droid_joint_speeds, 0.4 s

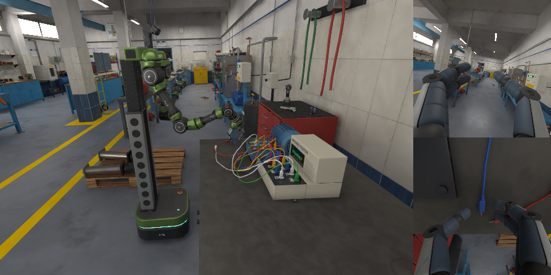R joints 15 21 95 19 -82 165, 620 -314 981, -4 13 -99, -99 -11 3, 41, tips 0 -30 145, 12 28 146, -12 28 146. L joints 70 -8 136 -141 18 -134, 205 691 1328, -18 89 42, 98 15 11, 40, tips 0 29 146, 12 -28 147, -12 -28 146. Torso joints 682. Base. Camera 336 -1722 1531, 5 94 -35, 100 -7 -3

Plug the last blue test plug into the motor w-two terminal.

[0.01, -0.04, -0.11, 0.03, 0.12, -0.08, 0.76, 0.000, 0.014, 0.000, 0.000, -0.013, 0.000, 0.000, -0.013, 0.000, 0.00, 0.00, 0.00, 0.00, 0.00, 0.00, 0.68, 0.000, 0.000, 0.000, 0.000, 0.000, 0.000, 0.000, 0.000, 0.000, 0.000, 0.000, 0.000, 0.000]
